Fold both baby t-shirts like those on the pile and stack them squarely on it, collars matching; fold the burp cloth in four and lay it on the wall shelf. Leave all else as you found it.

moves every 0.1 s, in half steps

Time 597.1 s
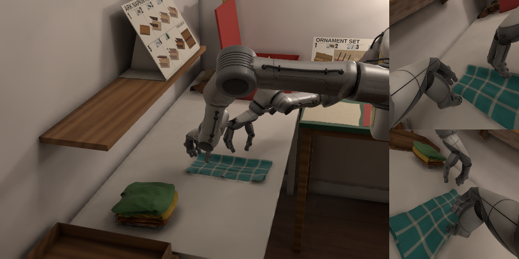C527 R534709610498599486400497492036t514524634i525577635m506577635r489578632e632680668 L498706594504599512561507421039t514477634i525422635m506422635r489421631e522596506

R499502506498506500500i500503500r500503500 L518502499500488498500e499504504
R499504508498508500500m500502500 L530506500502482498500
R497506510498510502500 L539512498503476496500
R496510512496512501500 L543514498503474496500e500512514
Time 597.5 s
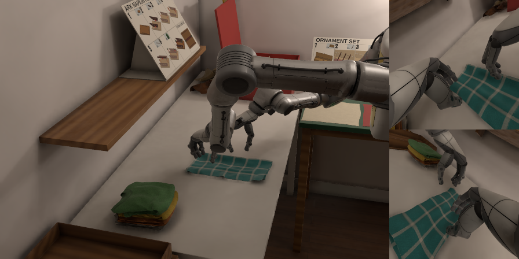C527 R533710612497599485400497497042t514522634i525580635m507580635r489581632e633680667 L503707594505599514570507429043t514479634i525420635m506420635r489419631e522596508

R494512511496514499500 L543516498501474496500e497524504
R493512507498514500500 L543518496501474496500e497534504
R490512503500514500500 L543520498503474496500e496540499
R490516503500512502500 L544522500503476496500e496552497
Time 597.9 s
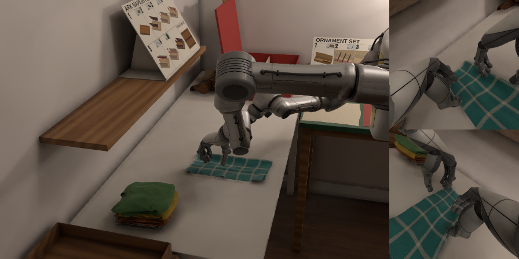C527 R531713614496598483400497507042t514522634i525580635m507580635r489581632e633683665 L512711594505599516582505444043t514479634i525420635m506420635r489419631e522602508

R490516503498512502500 L542524500503478496500e496554497
R493514503500510502500 L534522501502484498500e500550498
R493508503500508500500 L524516501500488500500e499540504
R498504502e495498495 L514508502500494500500
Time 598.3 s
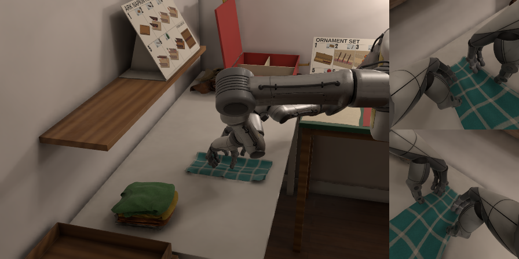C527 R529716615494598483401496514042t514522634i525580635m507580635r489581632e633686662 L519716594505598518589504455043t514479634i525420635m506420635r489419631e521612507

hold
R502498498
hold
L500498498
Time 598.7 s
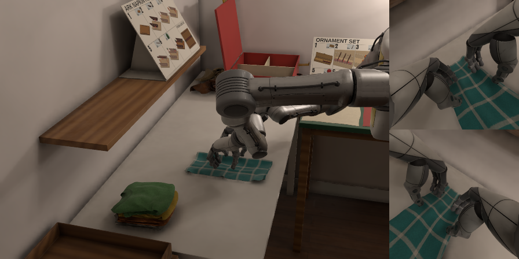C527 R529716615494598482401497515042t514522634i525580635m507580635r489581632e633685662 L519716594505598518589504455043t514479634i525420635m506420635r489419631e522612507

hold
R500496500 L500498498
hold
R500496500
hold
L500500500
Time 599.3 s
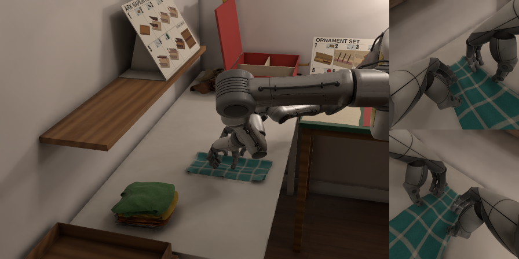C527 R528716615494598482401497515042t514522634i525580635m507580635r489581632e633685662 L519716594505598518589504455043t514479634i525420635m506420635r489419631e522612507

hold
R502500498 L502500498
R502504498 L502504498
R502512498 L502510498
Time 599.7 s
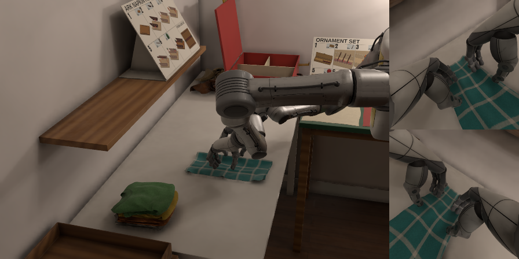C527 R528716615494598482401497515042t514522634i525580635m507580635r489581632e633685662 L519717594504598518589504455043t514479634i525420635m506420635r489419631e522613507

R502518498 L502516500
R502520498 L502520500
R502520498 L500522498
R502518498 L500520498
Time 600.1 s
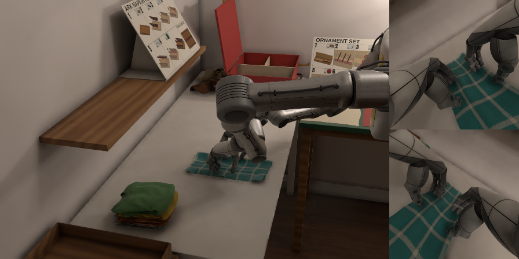C527 R528721615494598482401497515042t514522634i525580635m507580635r489581632e634687660 L519721594505598518589504455043t514479634i525420635m506420635r489419631e522617507

R502514498 L502514498
R502508500 L502506500
R502504500 L502504498
hold
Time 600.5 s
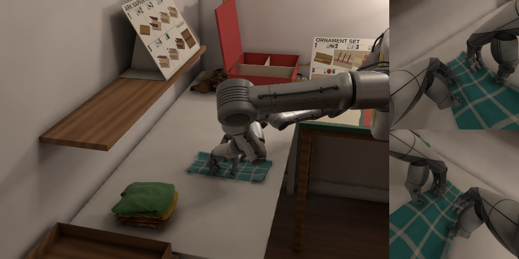C527 R529723614494598482401496515042t514522634i525580635m507580635r489581632e635688660 L519722594505598518589504455043t514478634i525420635m506420635r489419631e522618507

hold
Rt500502500i500499500m500499500r500498500 Lt500498500i500501500m500501500r500502500
Rt501506500i500495500m500495500r500495500 Lt501495500i500505500m500505500r500505500
Rr500495500 Lr500505500
Rt501505500i500495500m500495500r500494500 Li500505500m500505500r500505500
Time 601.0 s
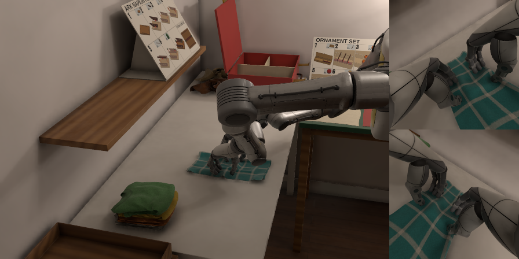C527 R529723614494598482401497515033t515526634i525575635m507576635r489576632e635688660 L519722594505598518589504455035t514475634i525425635m506424635r489424631e522618507

Rt501505500i500495500m500495500r500494500 Lt501496500i500505500m500505500r500505500
Rt501505500i500495500r500494500 Li500505500r500505500
Rt501505500i500495500m500496500r500494500 Lt501496500i500505500m500505500r500505500
Rt501505500i500495500m500496500r500494500 Lt501496500i500505500m500505500r500505500
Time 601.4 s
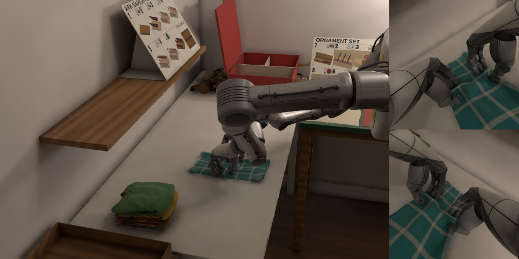C527 R528723614494598482401497515022t515531635i525569635m507571635r489568632e635688660 L519722594505598518589504455027t515473634i525431635m506429635r489430631e522618507

Rt501505500i500495500m500496500r500494500 Lt501496500i500505500r500505500
Rt501505500i500495500m500496500r500494500 Lt501496500i500505500m500505500r500505500
Rt501505500i500495500m500496500r500494500 Lt501495500i500505500m500504500r500505500
Rt501505500i500495500m500496500r500494499 Li500505500m500504500r500505500
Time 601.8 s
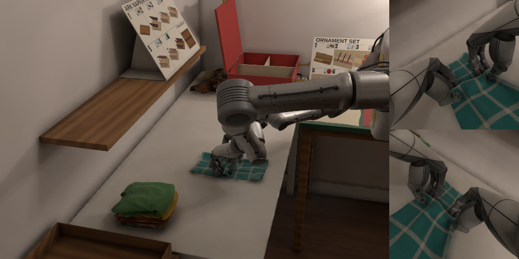C527 R528723614494598482401496515011t516537635i525563636m507566635r489561632e635688660 L519722594505598518589504455016t515468634i525437636m506435635r489436632e522619507

Rt501505500i500495500m500496501r500493499 Lt501495500i500505500m500504500r500505500
Rt501505500i500495500m500496501r500494499 Lt501495500i500505500m500504500r500506500
Rt501505500i500494500m500495500r500495500 Lt501495500i500506500m500504500r500506500
Rt501506500i500494500m500495500r500495500 Lt501495500i500506499m500504500r500506500
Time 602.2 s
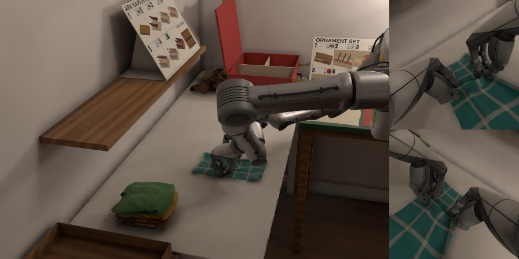C527 R528722614494598482401496515003t517541635i525559637m507561636r489555631e635688660 L519722594504598518589504455007t516464635i525443636m506440635r489443632e522619507

R502502500500500500500t501507500i500492499m500494500 Lt501494500i500507499m500504501r500506499
Rt501503499m500494500 Lt501493500m500504501r500505499
Ri499496498m500493499 Lt500498499m500505500
R502506500t501505498i498496499m500497499 Lt501494499i499502499m500502499
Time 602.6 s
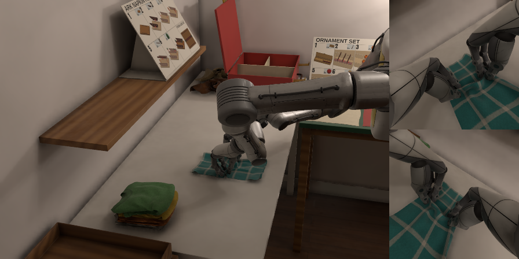C527 R528722614493598482401496514001t516539636i526555636m507557637r489551631e635687660 L518722594504598518589505455005t516465635i526445636m506443636r489448631e522618507

Rt503524493i497489496m499494497 Lt503478493i497511496m500506497
Rt505539483i495481491m499490494 Lt505463485i495518492m500510495
Rt507549474i492474487m499487492 Lt506455476i493525487m499513493
Rt507548474 Lt506456476
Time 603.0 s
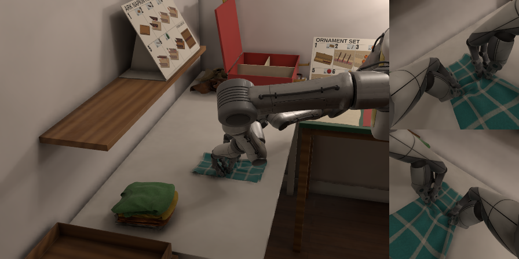C527 R528722614493598482401496514000t517542636i526557636m509558636r489552631e635688660 L519722594504598518589504455000t517461635i525446636m506443636r489448631e522619507

Rt507547474 Lt506456476
Rt507547474 Lt506457476
Rt507547474 Lt506457477
Rt507547474 Lt506457477
Rt507547474 Lt506457477
R502500500t507547474 L500500498t506457477m501513493
R502492500t507547474 L500492498t506457477
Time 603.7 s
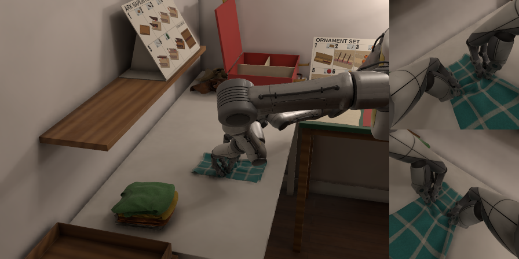C527 R528722614494598482401496514000t517542636i527556636m510558636r489552632e635687660 L519722594504598518589504455000t517460635i525446636m506443635r489448631e522618507

R500478500t507547474 L502478500t506457477e499480506
R500462500t507547474 L502464500t506457477i493525487e498466502
R502454500t507547475 L502454498t506457477e498460502
R504454501t507547475 L503452496t506457477
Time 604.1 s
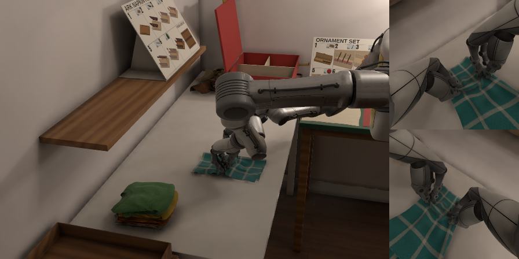C527 R528716615494598482401496515000t517543636i527556636m510558636r489552632e633686661 L519716594505598518589504455000t517460635i525446636m509443635r489448631e521613507

R500450498t507547474 L500450498t506457477
R500454498t507547474i491473486m495485492 L502454498t506457477
R498454500t507547474 L502454498t506457477m496514493
R498454502t507546474m498484492 L502454498t506457477e502462498
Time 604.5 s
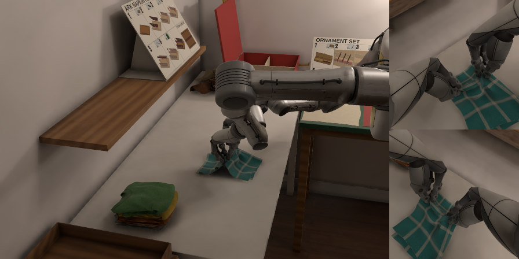C527 R528707614494598482401496515000t517543636i527557637m503558636r489552631e630683663 L519706594504598518589504455000t517460635i525446636m507443635r489448631e521605505

R498452502502500502500t507546474i491472486 L502454498t506457477e503462496
R498452500t507546475 L502454498500500502500t506457477e503462496
R498452500t506545475 L503454496t506458477e505466497
R498454500500500502500t506545474e480478513 L502454498502500502500t506458477e505464495
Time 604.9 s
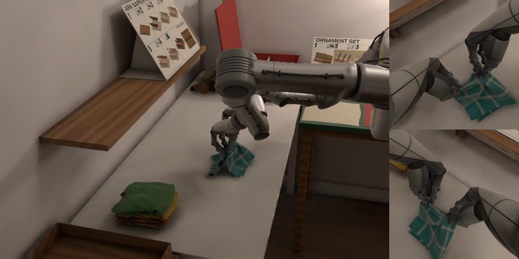C527 R527697615492598483401495515000t517544635i527557637m509558636r489552631e627680665 L519697594504598518589505456000t517459635i525446636m503447634r489449631e522597504

R500454502t506545475e482478512 L502454498t506458477e505464495
R500454500500500502500t506545475e483480508 L502454498502500502500t506458477e505464495
R500454500500500502500t506545475 L502454498t506458477
R500452500501500504500t506545475 L502454498501500504500t506458477
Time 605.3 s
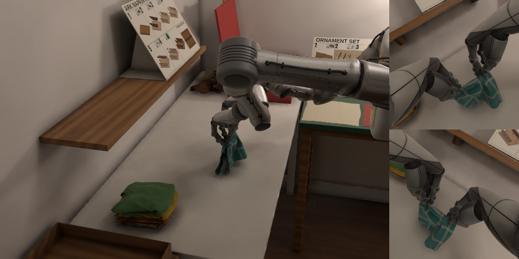C527 R526688615491598483401493515000t517544635i527557636m509558636r489552631e623676667 L519688594502598520589507456000t517459635i525446636m503447634r489449631e523589502

R500454500t506545475 L502452498t506458477
R500454500501500504500t506545475 L502452498501500504500t506458477
R500458500t506545475 L502458498t506458477e508470497
R500468500t506545475 L502468498502500502500t506458477e507476497
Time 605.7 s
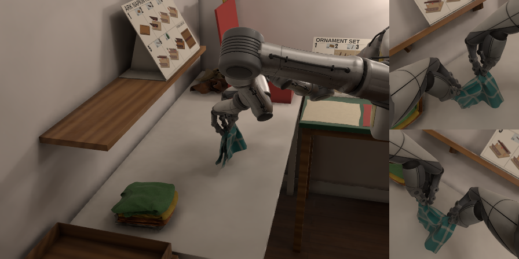C527 R526679615488598484402490515000t517544635i527557636m509558636r489552631e620672668 L519679594500598521589510456000t517459635i525446636m503447634r489449631e525583500

R502478500500500502500t506545475 L502480498t506458477
Rt506545475 L502490498500500502500t506458477
Rt506545475 Lt506458477
Rt506545475 Lt506458477
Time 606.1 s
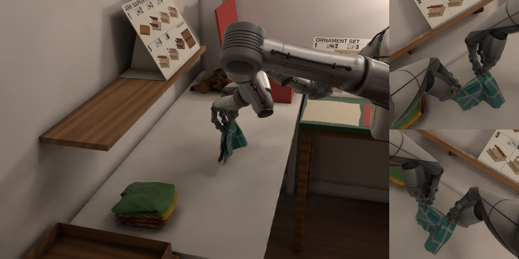C527 R526676615487598483402490515000t517544635i527557636m509558636r489552631e619671668 L519676594499598521589511456000t517459635i525446636m503447634r489449631e525580500

Rt506545475 Lt506458477
Rt506545475 Lt506458477
Rt506545475 Lt506458477
Rt506545475 Lt506458477
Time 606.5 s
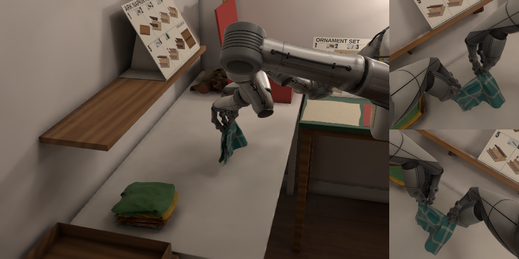C527 R526676615487598483402490515000t517544635i527557636m509558636r489552631e619672668 L519676594499598521589511456000t517459635i525446636m503447634r489449631e525581500

Rt506545475 Lt506458477
Rt506545475 Lt506458477
Rt506545475 Lt506458477
Rt506545475 Lt506458477
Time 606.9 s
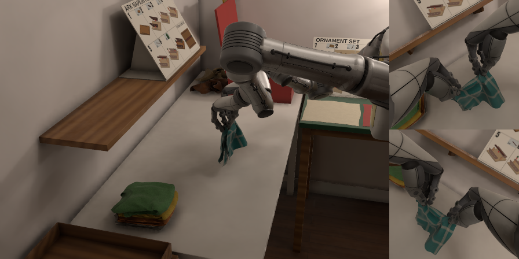C527 R526676615487598483402490515000t517544635i527557636m509558636r489552631e619672668 L519676594499598521589511456000t517459635i525446636m503447634r489449631e525581500

Rt506545475 Lt506458477
Rt506545475 Lt506458477
Rt506545475 Lt506458477
Rt506545475 Lt506458477
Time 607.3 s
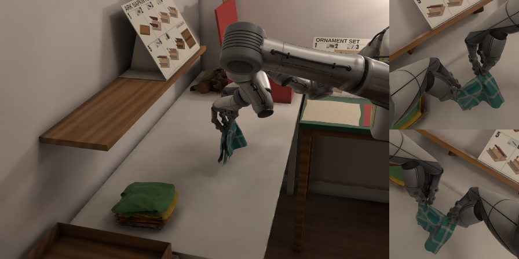C527 R526676615487598483402490515000t517544635i527557636m509558636r489552631e619672668 L519676594499598521589511456000t517459635i525446636m503447634r489449631e525581500

Rt506545475 Lt506458477
Rt506545475 Lt506458477
Rt506545475 Lt506458477
Rt506545475 Lt506458477
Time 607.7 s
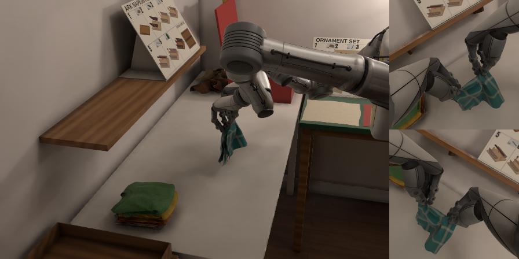C527 R526676615487598483402490515000t517544635i527557636m509558636r489552631e619672668 L519676594499598521589511456000t517459635i525446636m503447634r489449631e525581500

Rt506545475 Lt506458477
Rt506545475 Lt506458477
R502492500t506545475 L502492498t506458477
R502482500t506545475e498480502 L502482498t506458477e500486500
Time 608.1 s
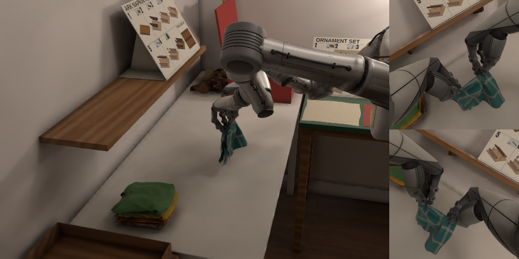C527 R526676615487598483402490515000t517544635i527557636m509558636r489552631e619671668 L519676594499598521589511456000t517459635i525446636m503447634r489449631e525580500

R502468498t506545475e500466502 L502468498t506458477e500472502
R502456498t506545475e500456500 L502458498t506458477e500460502
R502448498t506545475e496452499 L502450498t506458477e500454500
R502442500t506545475e494448501 L502442500t506458477e502450498
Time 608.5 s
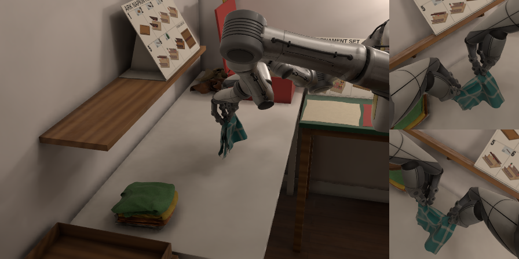C527 R526669615487598483402490515000t517544635i527557636m509558636r489552631e619663668 L519670594499598521589511456000t517459635i525446636m503447634r489449631e526572500

R502448500t506545475e496452501 L500446500t506458477e500452498
R502454500t506545475e498456500 L502454498t506458477e500458500
R502456500t506545475e498458500 L502456498t506458477e500458502
R502458500t506545475e498458500 L502458498t506458477e500460502
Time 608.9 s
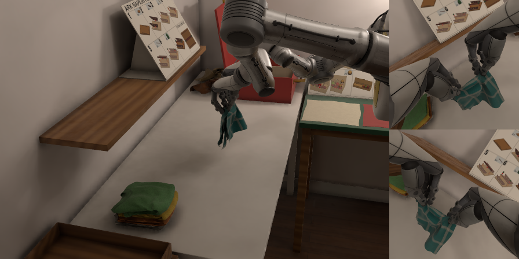C527 R526658615487598483402490515000t517544635i527557636m509558636r489552631e619654669 L519658594499598521589511456000t517459635i525446636m503447634r489449631e526562499

R502460498t506545475e500460500 L502460498t506458477e498464502
R502458498t506545475e500458498 L502458498t506458477e498462502
R502452498t506545475e498454500 L502452498t506458477e500458502
R502452500t506545475e498454500 L502454498t506458477e500458502
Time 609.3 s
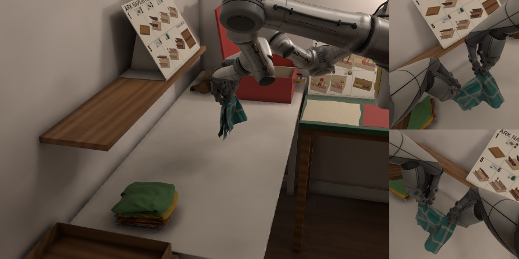C527 R526649615487598483402490515000t517544635i527557636m509558636r489552631e619645669 L519649594499598521589511456000t517459635i525446636m503447634r489449631e526554499

R502454500t506545475e498456500 L502454498t506458477e500458502
R502456500t506545475e500456500 L502456498t506458477e500458502
R502456498t506545475e500456500 L500456498t506458477e500458502
R502454498t506545475e500456500 L502456500t506458477e500460502
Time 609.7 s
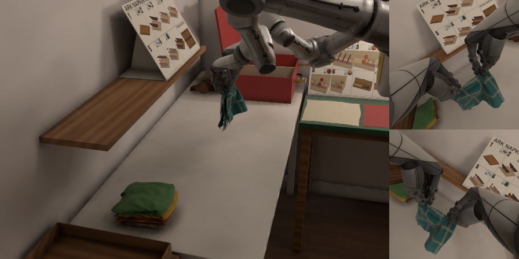C527 R526640615487598483402490515000t517544635i527557636m509558636r489552631e619636669 L519640594499598521589511456000t517459635i525446636m503447634r489449631e526545499

R504458499t506545475e500458498 L502458500t506458477e498462502
R504468501t506545475e504462499 L502468498t506458477e495470503
R502482500t506545475e504476499 L502482498t506458477e497482504
R502494500t506545475 Lt506458477
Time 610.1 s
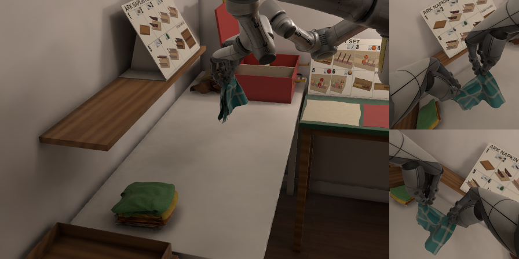C527 R526634615487598483402490515000t517544635i527557636m509558636r489552631e619629668 L519634594499598521589511456000t517459635i525446636m503447634r489449631e525538500

Rt506545475 Lt506458477
Rt506545475 Lt506458477
Rt506545475 Lt506458477
Rt506545475 Lt506458477
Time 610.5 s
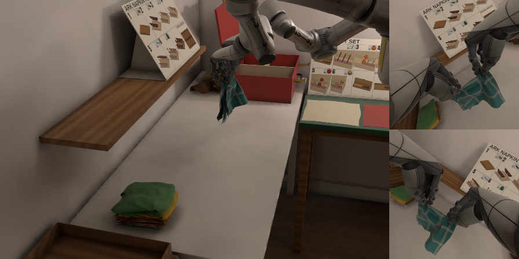C527 R526634615487598483402490515000t517544635i527557636m509558636r489552631e619629668 L519634594499598521589510456000t517459635i525446636m503447634r489449631e525538500

Rt506545475 Lt506458477 B502503502
Rt506545475 Lt506458477 B508512508
Rt506545475 Lt506458477 B516526515
Rt506545475 Lt506458477 B523538522
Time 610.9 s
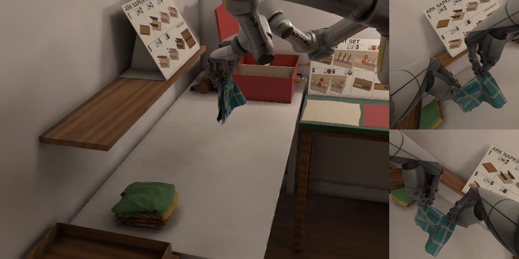C527 R521633611487598482401489513000t517544635i527557636m509558636r489552631e612629664 L515633589498598520590511458000t517459635i525446636m503447634r489449631e522538494

Rt506545475 Lt506458477 B527544526
Rt506545475 Lt506458477 B527544527
Rt506545475 Lt506458477 B523538523
Rt506545475 Lt506458477 B516526516
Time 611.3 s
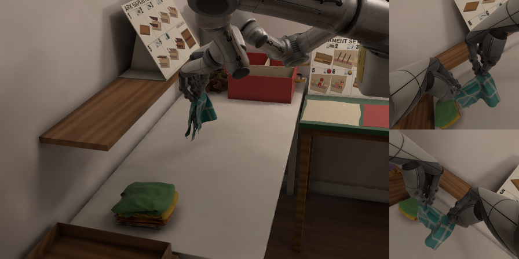C527 R497634585490598483401490506000t517544635i527557636m509558636r489552631e587629648 L492635563497598521593510465000t517459635i525446636m503447634r489449631e509538472

Rt506545475 Lt506458477
Rt506545475 Lt506458477
Rt506545475 Lt506458477
Rt506545475 Lt506458477
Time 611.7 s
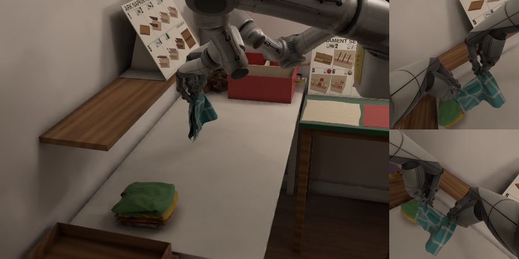C527 R497633584489598482401489505000t517544635i527557636m509558636r489552631e584629646 L493633562496598520593511465000t517459635i525446636m503447634r489449631e507538469

Rt506545475 Lt506458477
Rt506545475 Lt506458477
Rt506545475 Lt506458477
Rt506545475 Lt506458477
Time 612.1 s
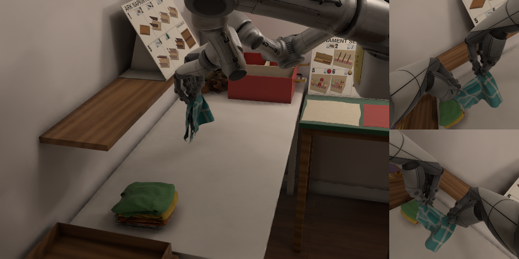C527 R495634582489598482401490504000t517544635i527557636m509558636r489552631e583629646 L490634560497598521593510466000t517459635i525446636m503447634r489449631e507538468

Rt506545475 Lt506458477
Rt506545475 Lt506458477
Rt506545475 Lt506458477
Rt506545475 Lt506458477
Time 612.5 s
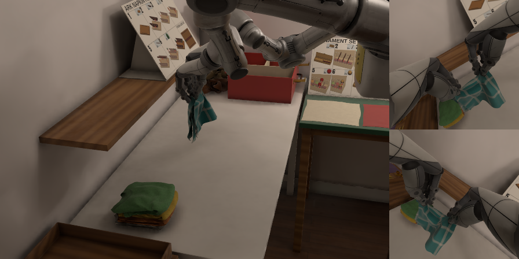C527 R496634583489598482401490504000t517544635i527557636m509558636r489552631e583629646 L491634561496598521593511465000t517459635i525446636m503447634r489449631e507538468

Rt506545475 Lt506458477
Rt506545475 Lt506458477
Rt506545475 Lt506458477
Rt506545475 Lt506458477
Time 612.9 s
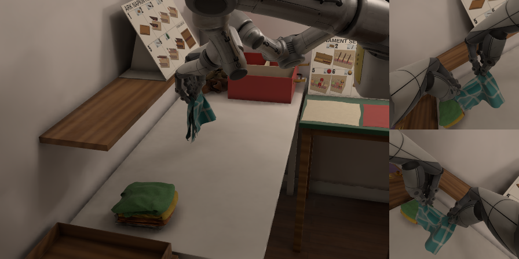C527 R496634583489598482401490504000t517544635i527557636m509558636r489552631e583629646 L491634561497598521593511466000t517459635i525446636m503447634r489449631e507538468

Rt506545475 Lt506458477
Rt506545475 Lt506458477
Rt506545475 Lt506458477
Rt506545475 Lt506458477
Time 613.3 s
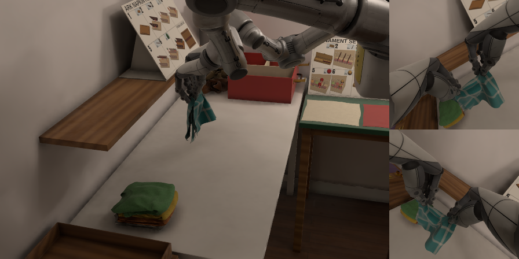C527 R496634583489598482401490504000t517544635i527557636m509558636r489552631e583629646 L491634561497598521593511466000t517459635i525446636m503447634r489449631e507538468

Rt506545475 Lt506458477
Rt506545475 Lt506458477
R502498500t506545475 L502498500t506458477
R494498501500502500500t506545475 L494498501500502500500t506458477
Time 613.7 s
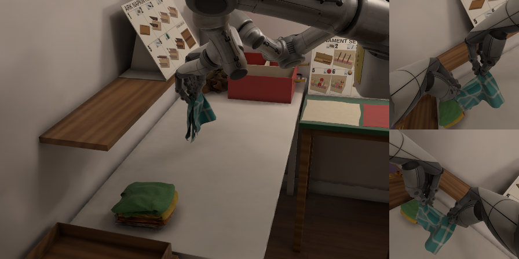C527 R496634583489598482401490504000t517544635i527557636m509558636r489552631e583629646 L491634561497598521593511466000t517459635i525446636m503447634r489449631e507538468

R485498504500504500500t506545475 L481498505500504500500t506458477
R473500508500506500500t506545475 L467500507500506500500t506458477
R464500511500508500500t506545475 L458500512500508500500t506458477
R460500512500508500500t506545475 L454500514500510500500t506458477e499502508
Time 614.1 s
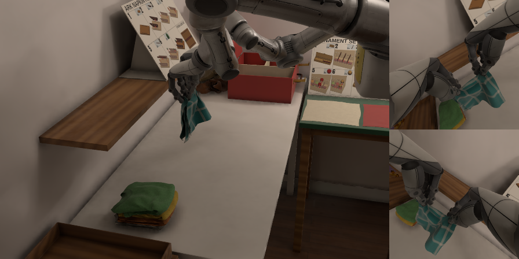C527 R490634584489598482401490509000t517544635i527557636m509558636r489552631e581628644 L485634563498598520592510462000t517459635i525446636m503447634r489449631e507539468

R460500512500508502500t506545475 L454500514500508500500t506458477
R462500515502506502500t506545475 L454498514502506502500t506458477
R462500515502506502500t506545475 L456498514502506502500t506458477
R458500512t506545475 L456498514t506458477
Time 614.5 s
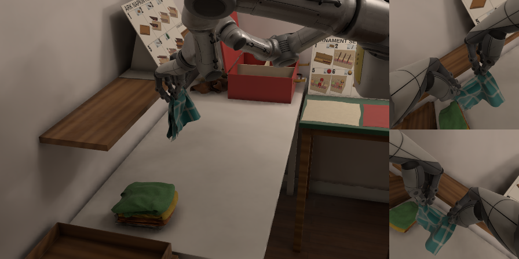C527 R481635587488598483401490513000t517544635i527557636m509558636r489552631e577626642 L475635566499598521590510457000t517459635i525446636m503447634r489449631e507540470

R458500512t506545475 L454500514500502500500t506458477e497504522
R457500516500502502500t506545475 L454502514t506458477e496508526
R457500516t506545475 L453500515t506458477e495514521
R455502516t506545475 L456500514502500502500t506458477e495516523
